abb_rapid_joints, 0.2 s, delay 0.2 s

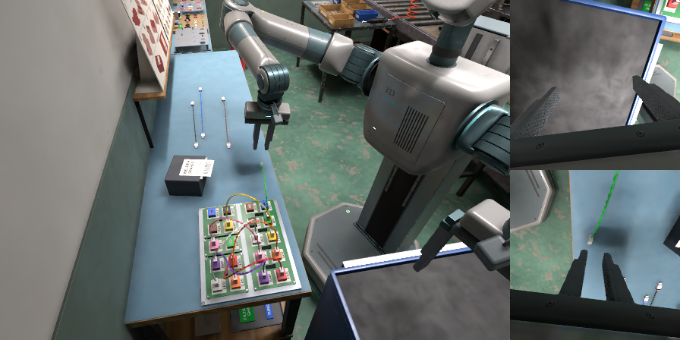R joints 112 45 -106 134 -81 90 21, 443 -238 907, 3 -19 -98, 91 -40 11, 27. L joints 129 68 -100 116 -66 106 -130, 452 399 1063, 0 0 -100, 0 -100 0, 128. Torso joints 586. Base. Camera 805 403 1509, -33 -63 -70, -88 47 -1
T_ROB_R: MoveAbsJ [112.3,44.6,-105.9,133.7,-81.0,90.4,20.6], vmax, fine, tool0;
T_ROB_R: g_MoveTo 26.9;
T_ROB_L: MoveAbsJ [128.6,68.1,-100.4,116.1,-65.5,106.4,-129.8], vmax, fine, tool0;
T_ROB_L: g_MoveTo 128.0;
Set_torso [586.4];
Set_base [0.0,0.0,0.0];

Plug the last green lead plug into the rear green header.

T_ROB_R: MoveAbsJ [108.3,47.8,-107.6,136.2,-84.8,87.5,26.6], vmax, fine, tool0;
